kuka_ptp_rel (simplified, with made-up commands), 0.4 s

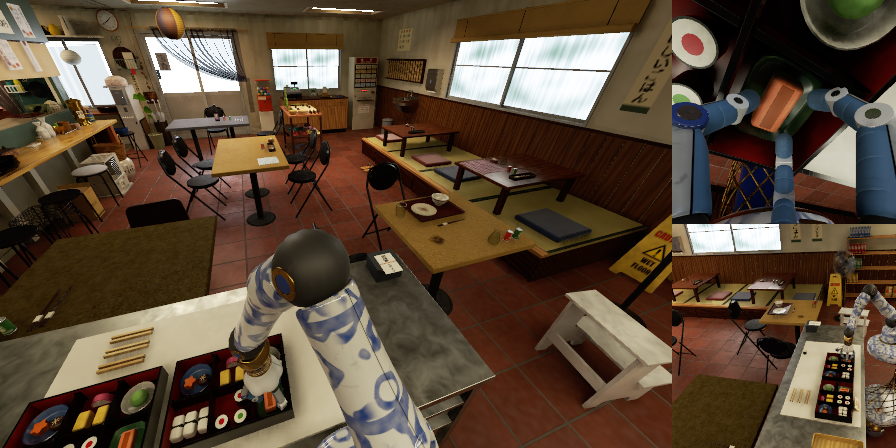R joints -18 32 15 124 -24 29 144, 380 179 852, 0 -7 -100, -2 -100 7, 48, tips 0 -33 147, 28 16 147, -27 16 147. Torso joints 553. Base. Camera 24 122 1598, 79 -27 -55, -32 -95 0

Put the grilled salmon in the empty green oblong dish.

PTP_REL {A1 -0.64, A2 -2.19, A3 0.06, A4 1.66, A5 -2.50, A6 -1.24, A7 -2.50}
GRIP(41.2)
SET_thumb({thumb_x 0.0, thumb_y 5.0, thumb_z 0.1})
SET_index({index_x -5.7, index_y -2.5, index_z 0.1})
SET_middle({middle_x 4.4, middle_y -2.5, middle_z 0.1})
